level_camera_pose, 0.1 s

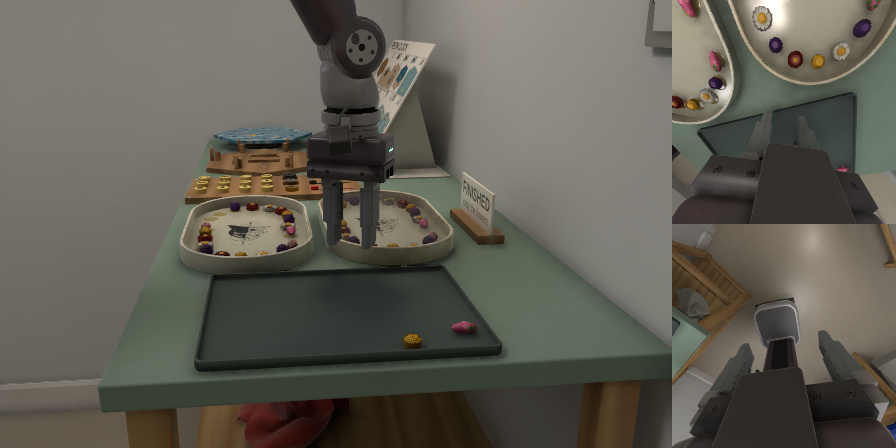R -295 70 246, 0 100 0, -45 0 -89, 94. L 17 247 789, 0 100 1, 94 0 -34, 33. Base. Camera 304, 0 28 96, 100 1 0
R426517312500600500455500411094 L504562447500600501594500466033 B500500500

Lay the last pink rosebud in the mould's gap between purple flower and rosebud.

L512562435500600500597500477033
